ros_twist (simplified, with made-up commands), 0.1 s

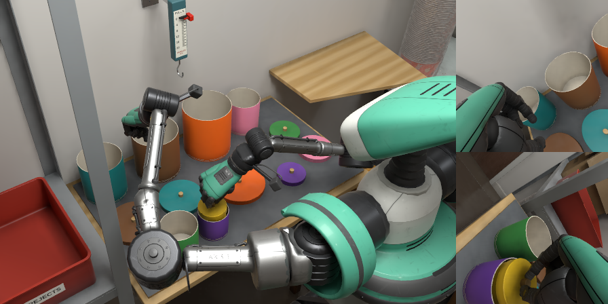R 397 188 125, 34 1 -94, -3 100 -1, 2, tips 15 33 124, 16 56 126, 7 45 63, -10 43 56, -22 41 51. L 541 277 283, 0 -1 -100, -100 0 0, 11, tips 15 -28 124, 15 -65 125, 6 -43 75, -10 -40 66, -21 -39 60. Base. Camera -295 696 1111, 57 -46 -68, -61 -79 3

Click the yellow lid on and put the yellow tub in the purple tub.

right_twist: {linear: {x: -0.007, y: 0.006, z: -0.064}, angular: {x: 0.00, y: 0.00, z: 0.00}}
right_gripper: {position: 0.000}
right_thumb: {thumb_x: 0.000, thumb_y: 0.000, thumb_z: 0.000}
right_index: {index_x: 0.000, index_y: 0.000, index_z: 0.000}
right_middle: {middle_x: 0.000, middle_y: 0.000, middle_z: 0.000}
right_ring: {ring_x: 0.000, ring_y: 0.000, ring_z: 0.000}
right_little: {little_x: 0.000, little_y: 0.000, little_z: 0.000}
left_twist: {linear: {x: 0.000, y: 0.000, z: 0.000}, angular: {x: 0.00, y: 0.00, z: 0.00}}
left_gripper: {position: 0.011}
left_thumb: {thumb_x: 0.000, thumb_y: 0.000, thumb_z: 0.000}
left_index: {index_x: 0.000, index_y: 0.000, index_z: 0.000}
left_middle: {middle_x: 0.000, middle_y: 0.000, middle_z: 0.000}
left_ring: {ring_x: 0.000, ring_y: 0.000, ring_z: 0.000}
left_little: {little_x: 0.000, little_y: 0.000, little_z: 0.000}
cmd_vel: {linear: {x: 0.000, y: 0.000}, angular: {z: 0.00}}
